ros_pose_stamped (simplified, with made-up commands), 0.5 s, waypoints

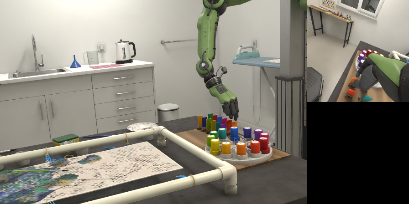R 136 -491 91, -6 23 -97, 99 14 -3, 5, tips 15 32 125, 16 60 125, 6 44 74, -10 40 66. Base. Camera 1370 -1036 450, -96 18 -21, 20 98 -7
pose: {position: {x: 0.1358, y: -0.4911, z: 0.0909}, orientation: {x: -0.652, y: -0.748, z: -0.068, w: 0.101}}
gripper: {position: 0.0048}
thumb: {thumb_x: 0.0152, thumb_y: 0.0323, thumb_z: 0.1247}
index: {index_x: 0.0155, index_y: 0.0603, index_z: 0.1251}
middle: {middle_x: 0.0060, middle_y: 0.0438, middle_z: 0.0745}
ring: {ring_x: -0.0099, ring_y: 0.0402, ring_z: 0.0663}
base: {forward: 0.0000, left: 0.0000, turn_left: 0.000}

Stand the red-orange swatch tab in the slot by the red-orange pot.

pose: {position: {x: 0.1065, y: -0.4938, z: 0.0905}, orientation: {x: -0.590, y: -0.801, z: -0.083, w: 0.057}}
gripper: {position: 0.0050}
thumb: {thumb_x: 0.0153, thumb_y: 0.0322, thumb_z: 0.1247}
index: {index_x: 0.0154, index_y: 0.0610, index_z: 0.1256}
middle: {middle_x: 0.0057, middle_y: 0.0437, middle_z: 0.0739}
ring: {ring_x: -0.0099, ring_y: 0.0402, ring_z: 0.0664}
base: {forward: -0.0002, left: 0.0000, turn_left: -0.001}
